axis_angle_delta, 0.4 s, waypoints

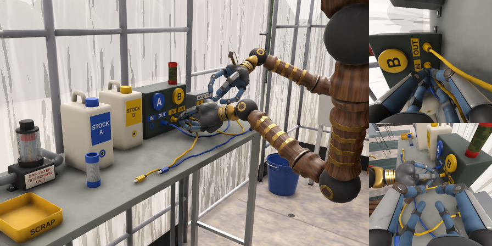R 683 -197 144, 22 82 -53, 59 -54 -60, 43, tips 0 -32 179, 31 0 179, 0 31 178, -32 0 179. L 745 -44 57, 95 8 -30, -16 -70 -69, 0, tips 0 9 178, 8 0 182, -1 -8 180, -10 0 176. Base. Camera -87 1067 462, 57 -77 -29, -80 -60 2

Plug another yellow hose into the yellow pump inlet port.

right position: 0.0 0.0 0.0; gripper: 4.3; thumb: 0.0 0.0 0.0; index: 0.0 0.0 0.0; middle: 0.0 0.0 0.0; ring: 0.0 0.0 0.0
left position: 0.0 0.0 -0.1; rotation: 0.30 0.82 0.48 0.3; gripper: 0.9; thumb: 0.0 1.4 -0.1; index: 1.1 0.0 -0.5; middle: 0.1 -1.5 -0.1; ring: -1.1 0.0 0.0
base: 0.0 0.0 0.0
